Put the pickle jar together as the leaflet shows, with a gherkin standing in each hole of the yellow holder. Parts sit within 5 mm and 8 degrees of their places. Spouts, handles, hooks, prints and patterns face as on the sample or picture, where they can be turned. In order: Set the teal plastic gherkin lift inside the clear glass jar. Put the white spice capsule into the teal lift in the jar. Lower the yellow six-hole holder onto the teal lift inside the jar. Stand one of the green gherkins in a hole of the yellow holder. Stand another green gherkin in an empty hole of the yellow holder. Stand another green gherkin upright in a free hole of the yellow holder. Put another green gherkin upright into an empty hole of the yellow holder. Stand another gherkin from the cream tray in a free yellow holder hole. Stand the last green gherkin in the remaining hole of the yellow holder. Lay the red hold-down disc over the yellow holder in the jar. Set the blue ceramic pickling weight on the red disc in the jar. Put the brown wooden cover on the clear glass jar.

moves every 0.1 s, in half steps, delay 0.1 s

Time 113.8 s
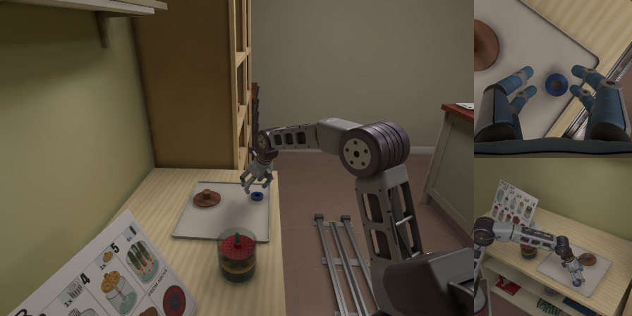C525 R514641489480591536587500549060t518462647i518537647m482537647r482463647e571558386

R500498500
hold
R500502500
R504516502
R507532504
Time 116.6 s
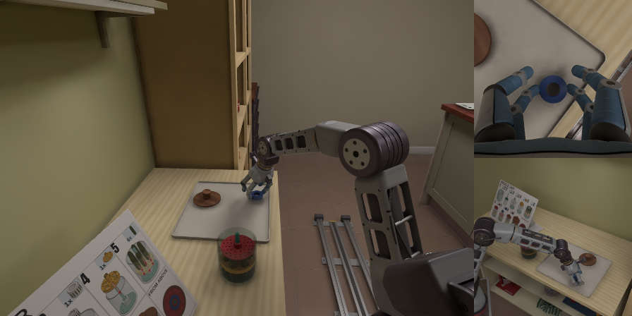C525 R514644486479591536586500551060t518462647i518537647m482531651r482469650e571558385

R477450400500480500500
R476452398500480500500
R477452396500478500500
R477452396498478499500
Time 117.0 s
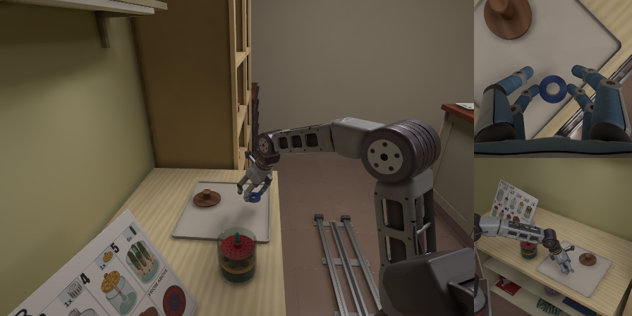C525 R509634465474591533578499562060t518462647i518537647m482531651r482469650e576553371

R476452398498478499500
R476452398498478499500
R477450396498478499500
R477452396499478502500
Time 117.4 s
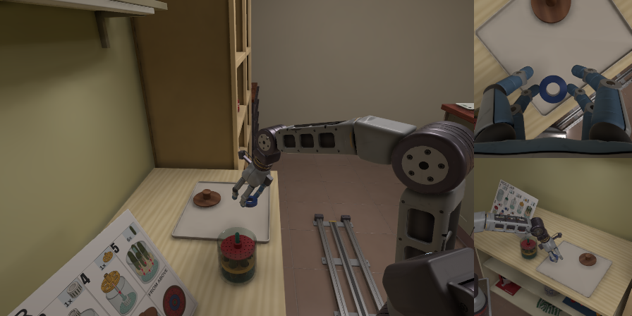C525 R504623441470591528566499575060t518462647i518537647m482531651r482469650e586550355

R477452396499478502500
R477454396498480499500
R475460395498480499500
R476468393498480499500
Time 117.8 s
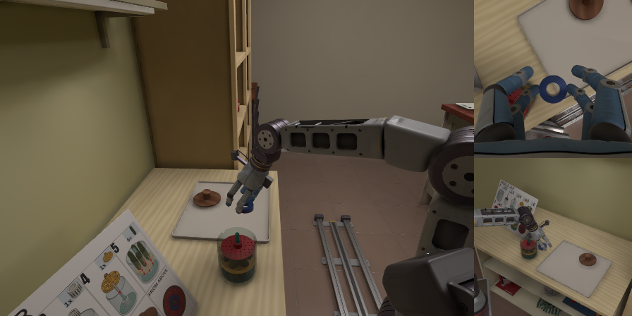C525 R500615422466591524556499583060t518462647i518537647m482531651r482469650e592549348

R476480393499482502500
R476494398499484502500
R481504418497488501500
R486508444498492499500
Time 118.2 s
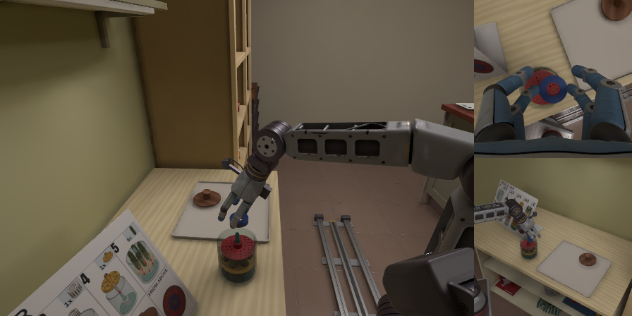C525 R495612401463591520545499589060t518462647i518537647m482531651r482469650e600550343

R495506470
R498502490
hold
R499500502
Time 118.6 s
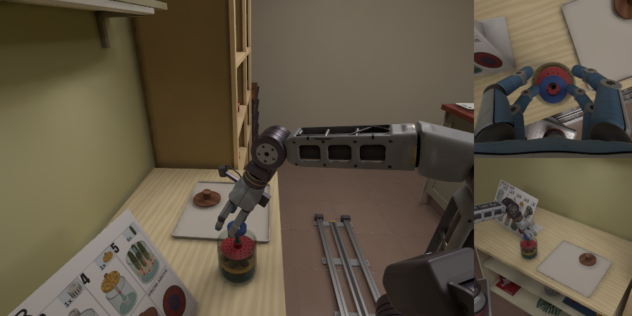C525 R494613396463591519543499590060t518462647i518537647m482531651r482469650e603550343

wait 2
R500512500
R498524499
R498538499
R500542500
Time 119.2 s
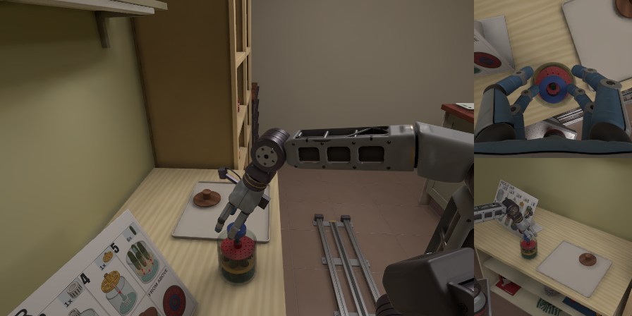C525 R494615396463591518543499590060t518462647i518537647m482531651r482469650e602550344

R502542501
R500534500
R500520500
hold
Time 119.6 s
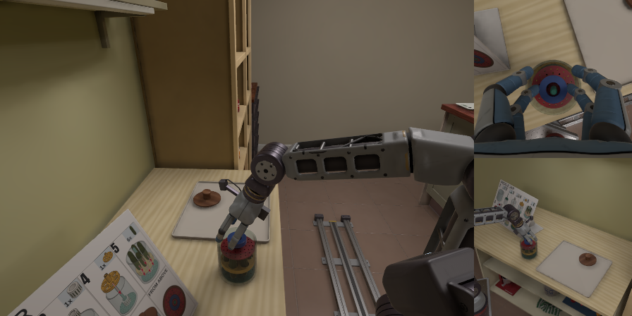C525 R494623396463591518543499590060t518462647i518537647m482531651r482469650e601550344

hold
R500500500
Rm500505500r500495500
Rm500508500r500492500
Rm500510500r500490500
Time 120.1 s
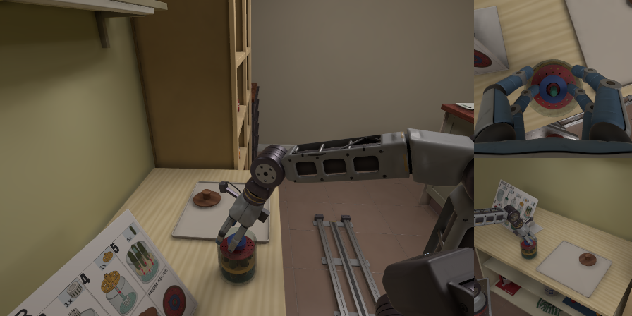C525 R494624396463591518543499590060t518462647i518537647m482533651r482467650e601550344

Rm500505499r500495499
Rm500501498r500500498
Rr500500498
Rm500499498r500501498
Rm500498498r500502498
hold
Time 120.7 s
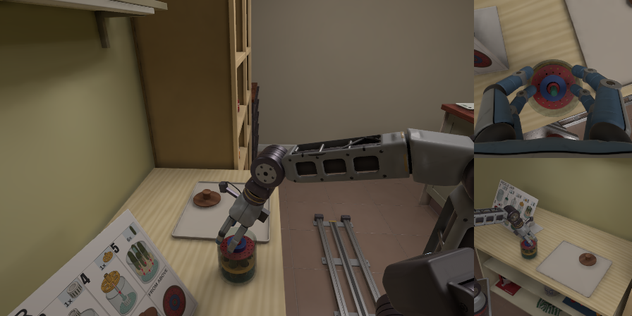C525 R494624396463591518543499590060t518462647i518537647m482537648r482463647e601550344

hold
R500478500t500502500i500498500m500497499r500502500
R499456506t500505500i500495500m500494500r500505500
R490458537499504502500t500505500
R479480572501510503500t500505500i500495500m500495500r500505500
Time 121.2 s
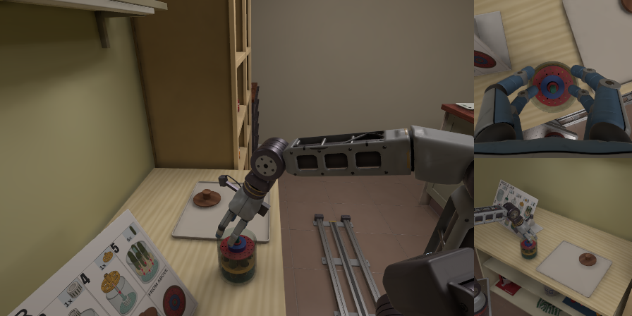C525 R493618397463591519543499590054t518465647i518535647m482533647r482467647e602550344

R472502598501512503500t500502500i500499500m500499500r500501500
R470512606504512502500t500507499i500490498m500489498r500510498
R470518611504514502500t500502500i500498500m500499500r500501500
R468518610503514504500t500504499i500495499m500496499r500505499
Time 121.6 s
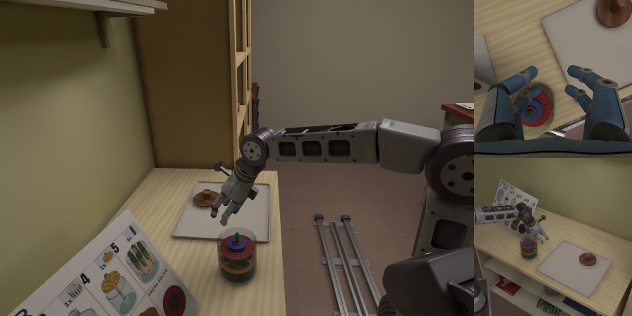C525 R488619417463590522551499586042t518471646i518528646m482526646r482473646e591549349

R468520611503514504500t500499501i500502501m500504501r500497501
R468520611503514504500m500503500
R470518611503514504500t500499500
R471518609504514502500
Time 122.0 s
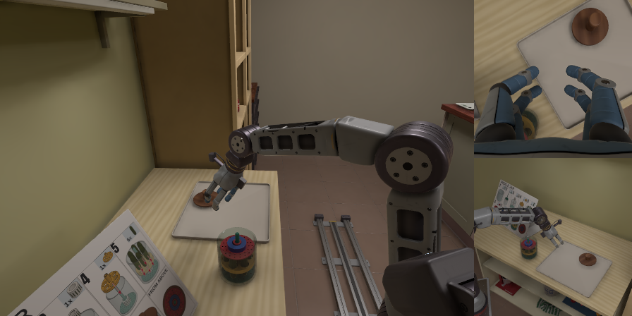C525 R481623440464589527559500581042t518471647i518529647m482528647r482472647e577551361

R468520610504514502500
R468520610504514502500
R468518610503514504500
R468518610503514504500
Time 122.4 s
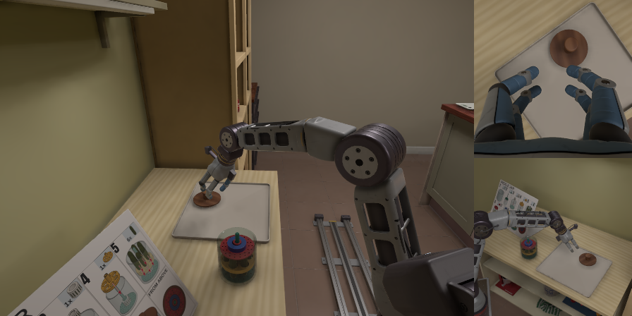C525 R475627462466589531567500575043t518471646i518529647m482529646r482471647e565556375

R468520610503514504500
R469522608505514503500
R470522606505512503500
R471522600504510502500
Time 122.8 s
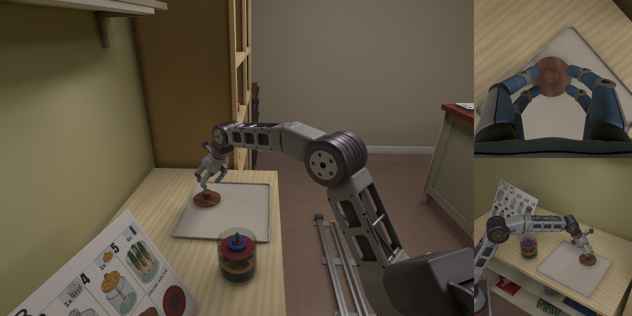C525 R469631485467587536574499568043t518471646i518529647m482529646r482471647e553565390

R478518578
R485514555502504501500
R493506528
hold
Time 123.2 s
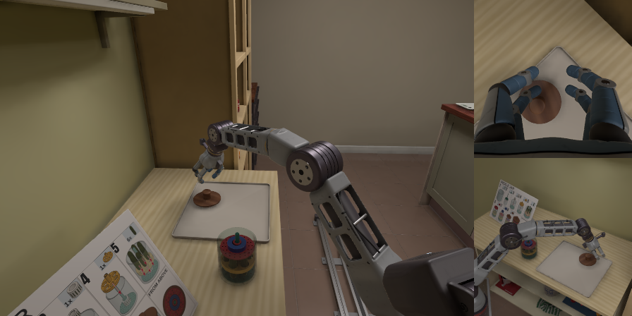C525 R465634500468587538576499565043t518471646i518529647m482529646r482471647e546576403

hold
R500500500
R499500497
R500498487
R499496470500498500500
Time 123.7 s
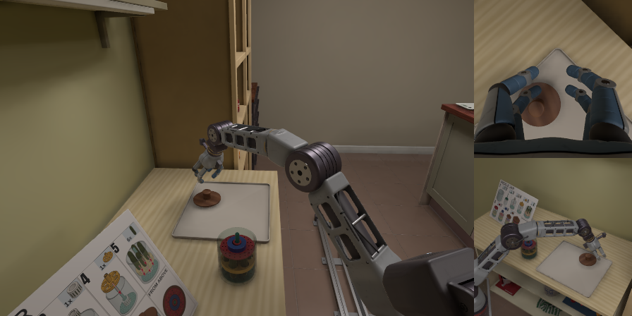C525 R464634500468587538576499565043t518471646i518529647m482529646r482471647e545577403

R499496450500494500500
R499500441500494500500
R501502446498494499500
R500504462498496499500
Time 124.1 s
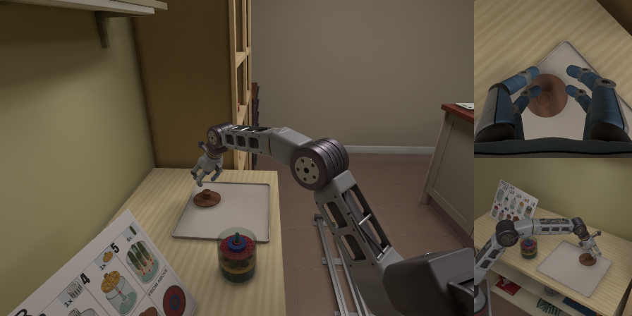C525 R464634491467587538574499567043t518471646i518529647m482529646r482471647e548572397

R499502479
hold
R500500500
hold
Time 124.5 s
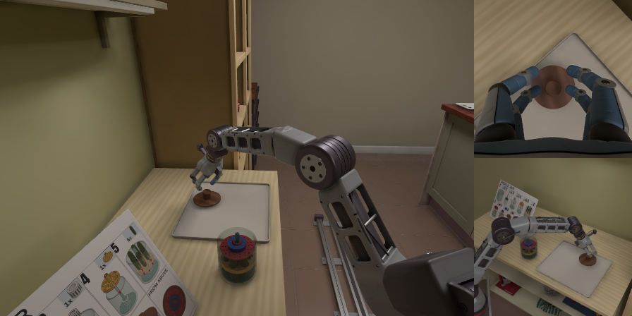C525 R464634486467587537573500568043t518471646i518529647m482529646r482471647e549569394

R500502500
R500514500
R498526499
R498536499
R500538500
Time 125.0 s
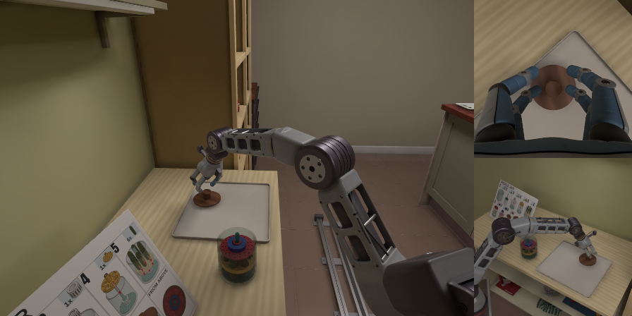C525 R464637486467587536573500568043t518471646i518529647m482529646r482471647e549569394

R500536500
R500530500
R500516500
hold
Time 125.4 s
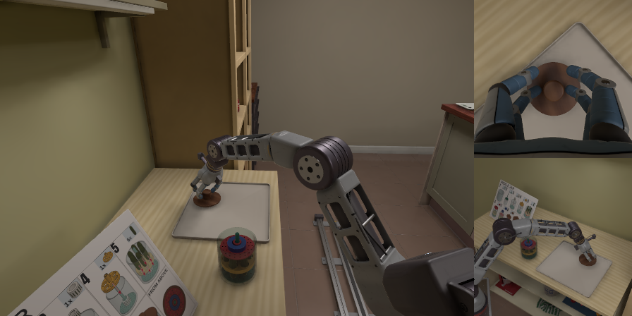C525 R464644486467587536573500568043t518471646i518529647m482529646r482471647e548570395

hold
R500500500
Rm500492500r500508500
Rm500495502r500505502
Rm500495502r500505502
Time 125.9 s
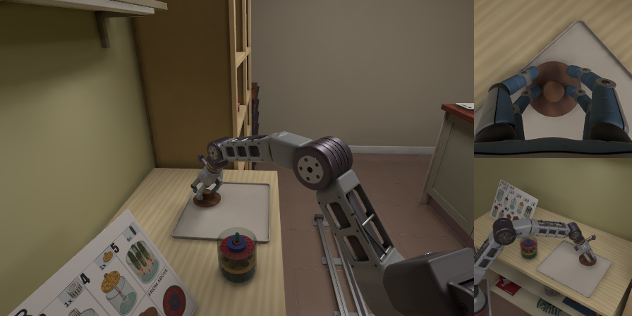C525 R464645486467587536573500568043t518471646i518529647m482526647r482474647e548570395

Rm500495501r500506501
Rm500493500r500508500
Rm500492500r500509499
Rm500492500r500509499
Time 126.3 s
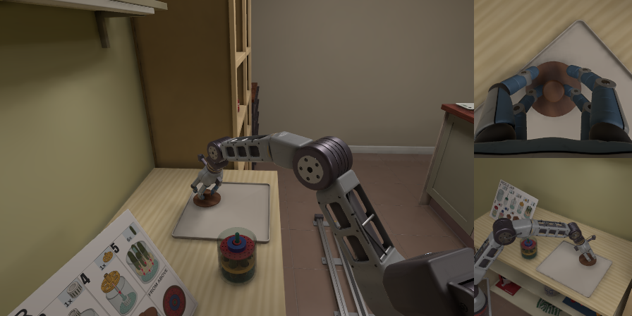C525 R464645486467587536573500568043t518471646i518529647m482521648r482480649e548570395

Rr500510498
Rm500491498
Rm500490498
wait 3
R502486492500498500500
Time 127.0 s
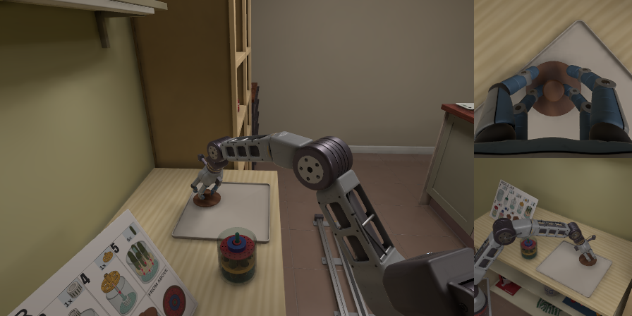C525 R464645486467587536573499568043t518471646i518529647m482521650r482480650e548570395

R506468479
R516454452500494500500
R525454430500490500500
R529452414500488500500
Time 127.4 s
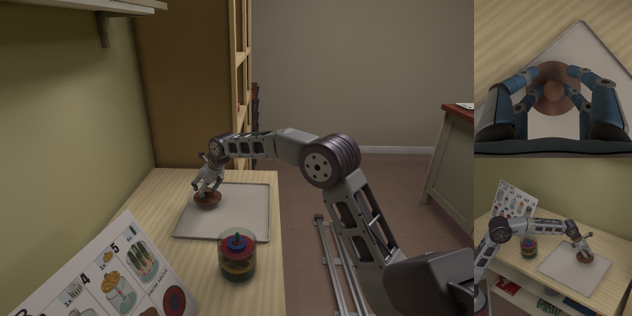C525 R466638479466587535571499570043t518471646i518529647m482521650r482480650e551567391

R529452409500488500500
R531452408500488500500
R530452410498488499500
R530450410498488499500
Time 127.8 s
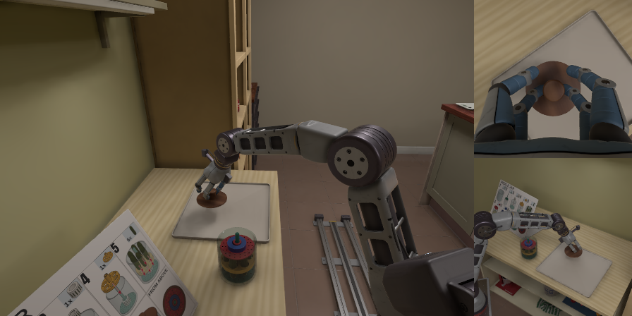C525 R472629461462587533565499576043t518471646i518529647m482521650r482480650e562558377

R530452410498490499500
R531452408500488500500
R530452410498488499500
R530450410498488499500
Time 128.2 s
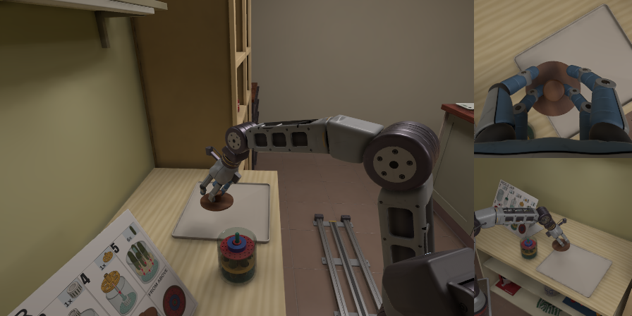C525 R478619442460587530559499581043t518471646i518529647m482521650r482480650e573552364

R530452410498488499500
R531454408500488500500
R531458408500488500500
R530468406498490499500
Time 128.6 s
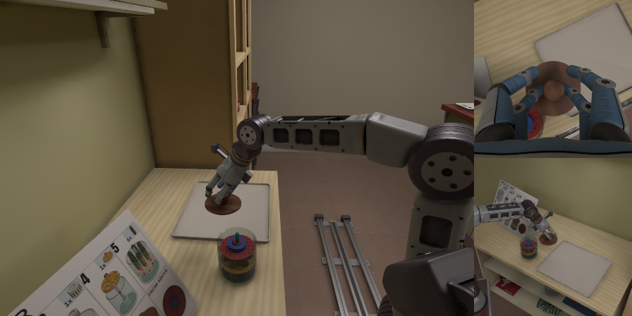C525 R486608421457587526551499586043t518471646i518529647m482521650r482480650e590549350

R531480404498490499500
R530498406498490499500
R530510412498490499500
R523518433
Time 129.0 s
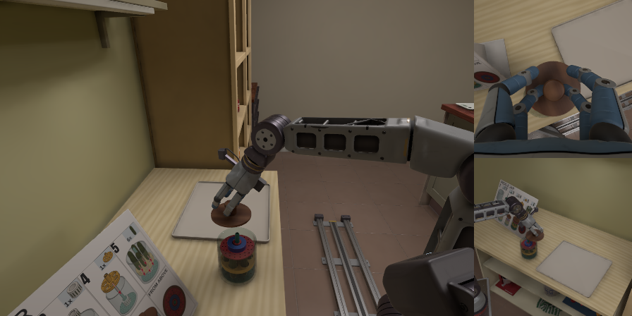C525 R491606404456587523546499589043t518471646i518529647m482521650r482480650e600550344

R517516455500496500500
R507512477
hold
R500500500498500499500
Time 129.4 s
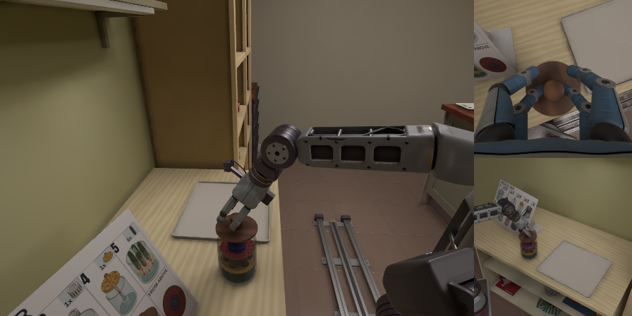C525 R494609395456587522543499590043t518471646i518529647m482521650r482480650e607551341

R499500502
R499502502
R499512502
R502522501
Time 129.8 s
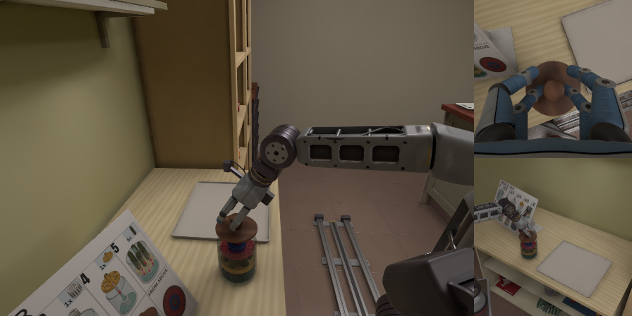C525 R494609396456587522543500590043t518471646i518529647m482521650r482480650e607551341

R500530500
R500532500
R499532502
R500528500
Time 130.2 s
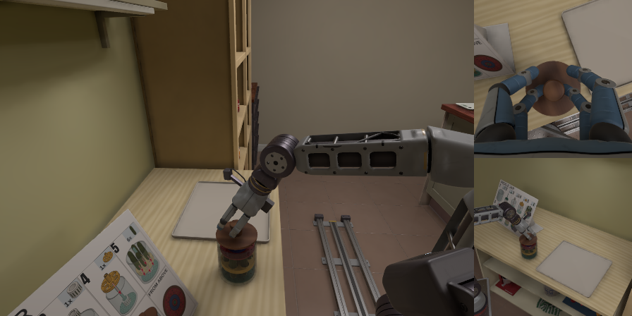C525 R494615396456587522543500590043t518471646i518529647m482521650r482480650e607551341

R500518500
hold
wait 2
Rm500508500r500492500
hold
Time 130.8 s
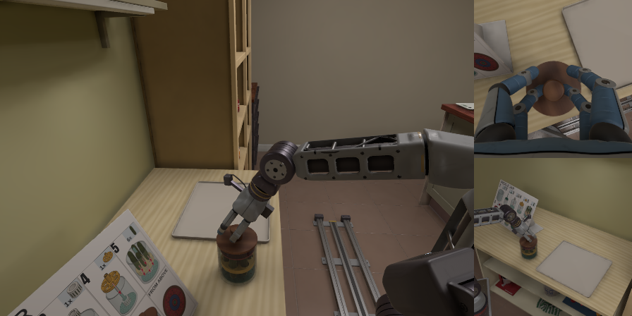C525 R494618396456587522543499590043t518471646i518529647m482521650r482480650e606551342

Rm500508500r500492500
Rm500506499r500493499
Rm500505498r500495498
Rm500504498
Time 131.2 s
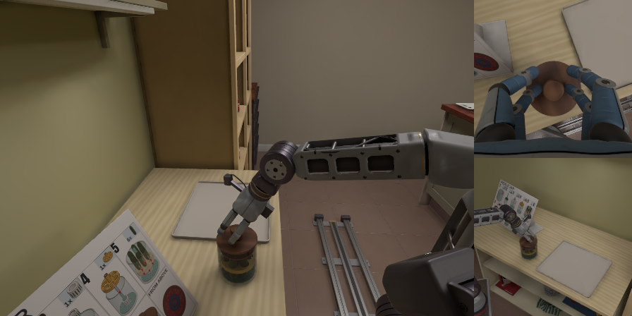C525 R494618396456587522543499590043t518471646i518529647m482529650r482472649e606551342

Rm500502498r500499498
Rm500500498
Rr500500499
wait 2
R500482500t500496500i500504500m500503500r500497500
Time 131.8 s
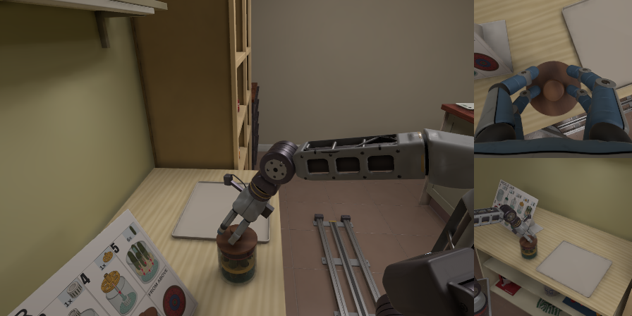C525 R494618396456587522543500590043t518471646i518529647m482531647r482470647e606551342

R503462499t500492500i500508500m500506500r500494500
R516442490t500490500i500511500m500509500r500491500
R533436483t500489500i500512500m500511500r500489500
R557438473t500491500i500510500m500510500r500490500
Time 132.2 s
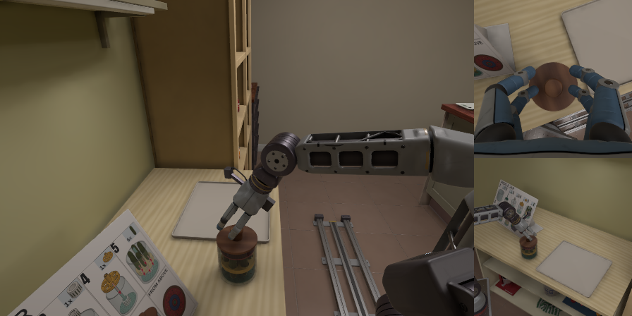C525 R495612395456587522543500590056t518464646i518536647m482536647r482465647e608551341

R571448467
R575456464m500503500
R569464466
R554472474
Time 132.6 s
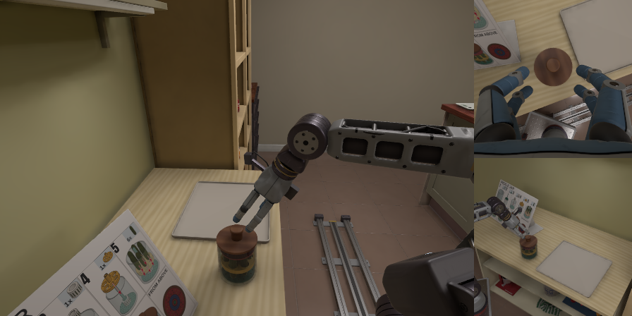C525 R510600388456587522543500590074t518455646i518545647m482545647r482455647e624556333

R538480483
R518490491
hold
hold
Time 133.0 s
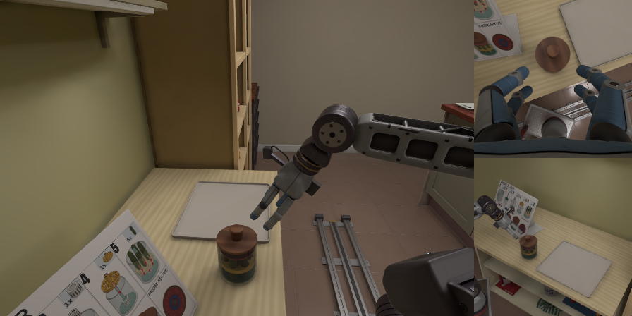C525 R516596385456587522543500590075t518455646i518545647m482545647r482455647e628558331

hold
hold
hold
hold
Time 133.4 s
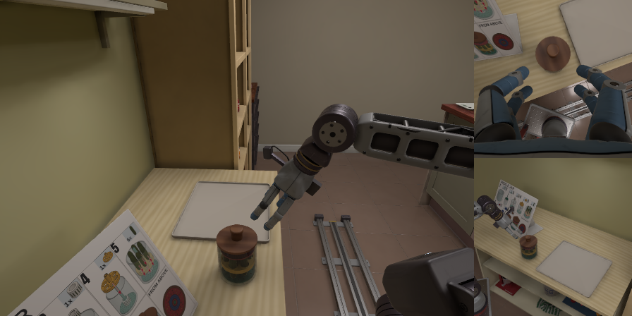C525 R516596385456587522543500590075t518455646i518545647m482545647r482455647e628558331

hold
hold
hold
hold
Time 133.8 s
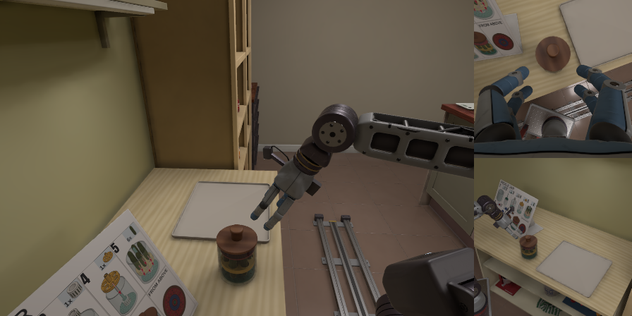C525 R516596385456587522543500590075t518455646i518545647m482545647r482455647e628558331

done
